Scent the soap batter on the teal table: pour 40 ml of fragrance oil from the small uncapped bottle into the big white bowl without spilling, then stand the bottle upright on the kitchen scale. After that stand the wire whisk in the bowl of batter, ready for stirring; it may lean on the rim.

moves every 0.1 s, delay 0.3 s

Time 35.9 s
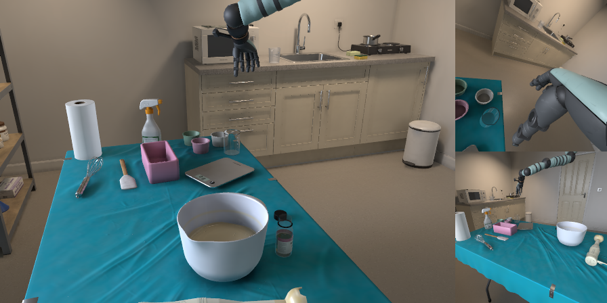C522 R517563614499600500535500594096t515488623i526605624m505606625r484606622l460602603e566486552

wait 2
Rr501490501l500498501
Rr504458494l505476507
Rr505436467l511447495
Rr504447447l512439467
Rr501475456l508460453
Rr500496477l502488464
Rr500499493l499501484
Rr500500495l500501494
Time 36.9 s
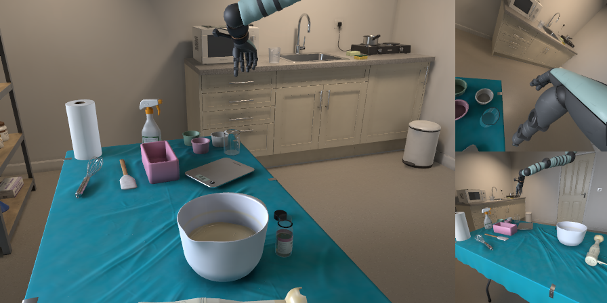C522 R517563614499600500535500594096t515488623i526605624m505606625r489540582l473541588e566486552

R496503494500499501500t500503501i500497501m500496500r500501496
R491507486501497502500t500505501i500495501m500495500
R487511479502496502500m500495500
R486512477502496502500t500504501i500495500m500495500
R485512473501495503500i500499500m500499500
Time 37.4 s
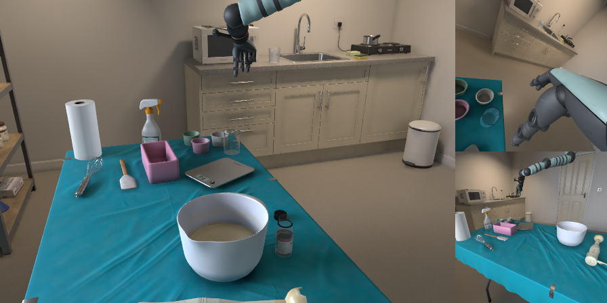C522 R516563612498600500534500594096t515489623i526604625m505604625r489540567l473538560e567489550

R485515470501494503500t500511502i500496501m500496500r500500499l500500498
R484516466501494503500t500502500i500499500m500498500r500499500l500500499
R483516462502493504500t500502500
R484519456502492505500t500510501i500494500m500493500r500500498l500500499
R485521450501491506500t500499499i500500499m500499500r500501500l500500501
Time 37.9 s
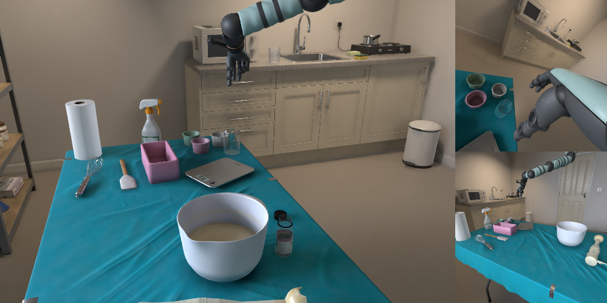C522 R508571598493600503525499597085t515498625i525598626m505599625r489540566l473538559e567497539

R486521445501490506500t500504500i500498500m500497500l500500501
R489522440501489506500t500493499i500503500m500503500r500500501
R492522435501488507500t500496499
R497523432501488508500
R503522430500488509500
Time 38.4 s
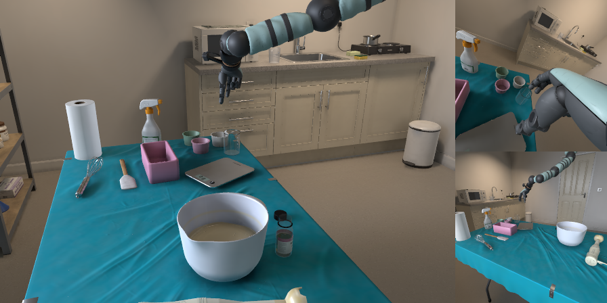C522 R499581571483598504508497600079t515501625i525595625m505595625r489540566l473538560e575513523

R508521428499487509500
R514520428499486509500
R519518429498486509500
R525515432497486508500
R529513436497486508500
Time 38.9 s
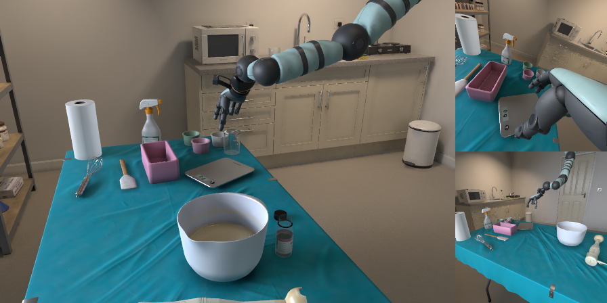C522 R499593532468595499485496599085t515497624i525597626m505597625r489540566l473538560e595531507

R532510441497486508500
R535508446496487508500
R536505452495487507500
R536503458495488507500
R535501464495489506500
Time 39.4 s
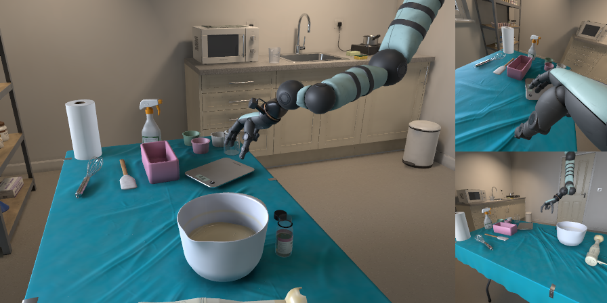C522 R514600496456588484460496592085t515497624i525597626m505597625r489540566l473538560e619545503

R534500469496489505500
R531498475496490504500
R529497478496491504500
R526497482496493503500
R524497485496494503500
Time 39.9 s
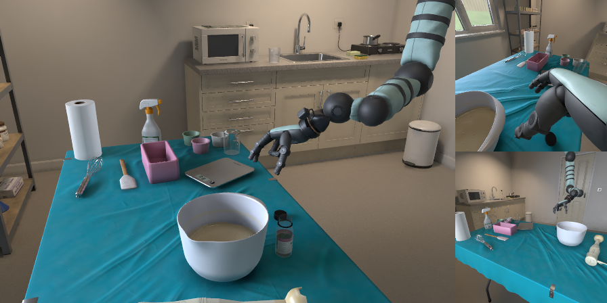C522 R531600476451582469443497582085t515497624i525597626m505597625r489540566l473538560e635552509

R521496487497494503500
R519497490497494502500
R517497491497495501500
R516497493497495501500
R511497494498496501500
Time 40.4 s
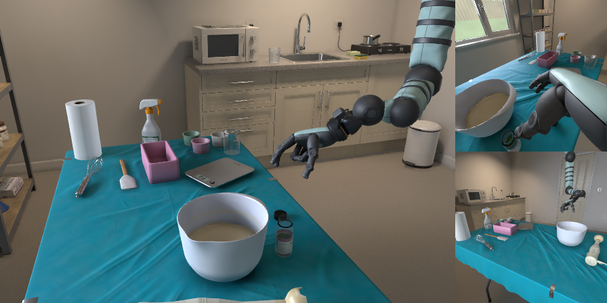C522 R545598465451576457433499574085t515497624i525597626m505597625r489540566l473538560e646555516

hold
hold
hold
R501500500
R501502500
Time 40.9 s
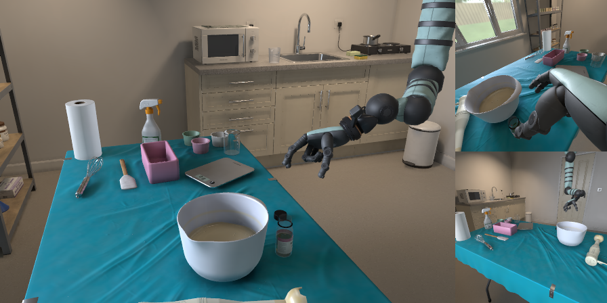C522 R552597462453573451428500569085t515497624i525597626m505597625r489540566l473538560e650556521

R500509500e500509500
R500517500e500518500
R500523500e500522500
R500526500e500521500
R500525500e500521500
R500521500e500521500
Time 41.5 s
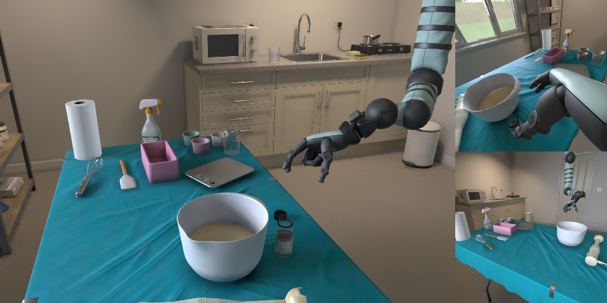C522 R552602462453573451428500569085t515497624i525597626m505597625r489540566l473538560e650562521

R500520500e500521500
R500520500e500521500
R500518500e500521500
R500511500e500518500
R500504500
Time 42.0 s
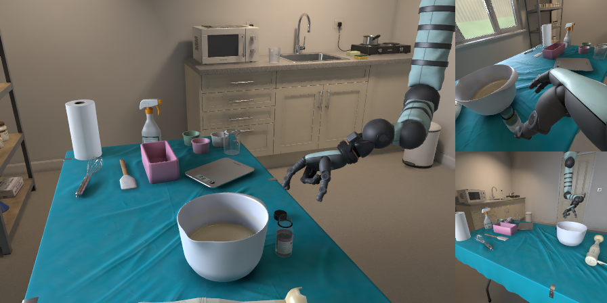C522 R552615462453573451428500569085t515497624i525597626m505597625r489540566l473538560e650573522

hold
hold
hold
hold
R495508495t500504500i500499500m500498500
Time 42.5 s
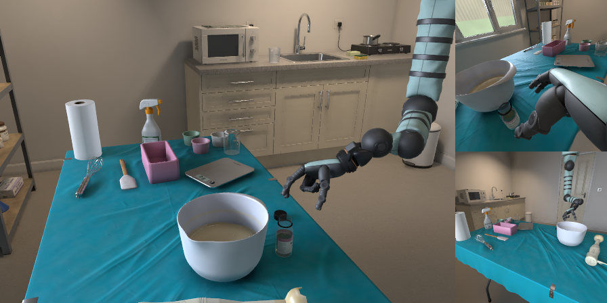C522 R552619462453573451428500569085t515497624i525597626m505597625r489540566l473538560e650578521

R490516489t500507500i500496500m500494500
R486521484t500510500i499492500m500491500
R485525482t500511500i499490500m500489500
R484526481t500506500i499490500m500495500
R484526482t500505500i500497500m500495500
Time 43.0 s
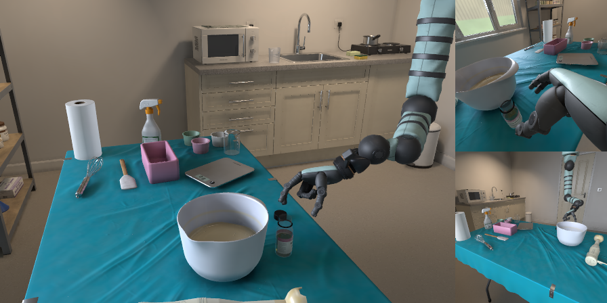C522 R548625457453573451428500569074t515503624i525593626m505591625r489540566l473538560e647577517

R486522485i500497500m500497500
R490516489t500504500i500500499
R495508494500500500500t500510499i500496499m500495499r500500498l500500498
Rt500499500i500499500m500499500r500500501l500500499
Rt500497500r500500501l500499500
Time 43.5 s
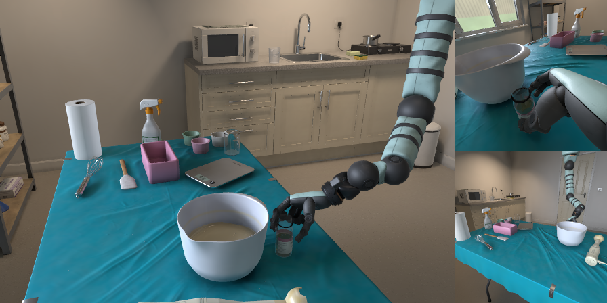C522 R540638449453573451428500569057t515511624i524584626m505583625r489540566l473538560e638574505

Rl500500501
Rt500502500i500498500m500498500
R500501500t500505500i500495500m500495500
hold
R500501499t500505500i500495500m500495500
Rt500504500i500495500m500495500
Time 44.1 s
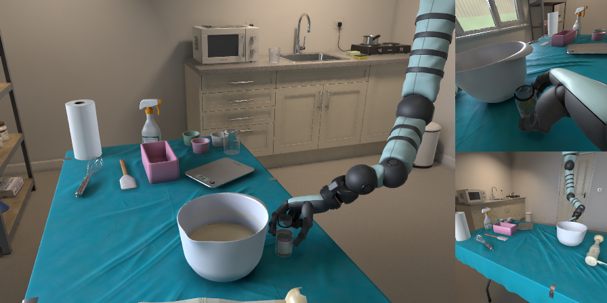C522 R540638448453573451428500569054t515513624i524582626m505581625r489540566l473538559e638574505

Rt500504500i499495500m500495500
Rt500503500i499494500m500495500
Rt500504500i499494500m500498500
Rt500499500i500497500m500501500
Rt500507499i500497499m500497499r500500499l500500499
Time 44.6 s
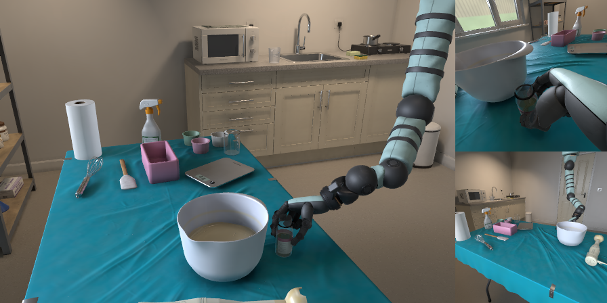C522 R540639448453573451428500569040t515519624i523574626m505573625r489540566l473538559e638573504

Rt501515497i500493498m500493498r500500497l500500497
Rt502522495i499491497m500490497
Rt502520496i499490498r500500497
Rt502520496i499489498m500490497r500500497l500500498
Rl500500498
